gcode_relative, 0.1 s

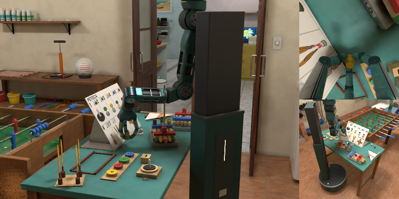R 239 275 63, 0 0 -100, -97 23 0, 15, tips 0 -15 152, 15 9 152, -13 8 152. Base. Camera -1272 1100 668, 82 -52 -23, -54 -84 -1

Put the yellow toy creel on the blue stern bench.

G91 G1 X1.0 Y-3.1 Z3.6 A-0.3 B-0.9 C0.2 S0.7
